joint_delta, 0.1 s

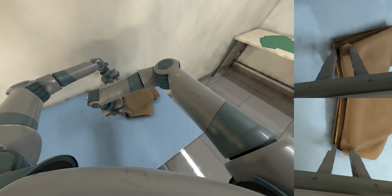R joints 84 -22 -110 85 80 -96 86, 441 173 54, 22 -36 -90, 35 -84 42, 36. L joints 65 48 -74 85 92 -67 52, 677 266 54, 10 -42 -90, 34 -84 42, 36. Torso joints 734. Base. Head 5 52. Camera 131 10 651, 61 5 -79, 9 -100 0

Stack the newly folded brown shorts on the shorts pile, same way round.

R501497503496502499498500 L502504500506498497503500 B500500500
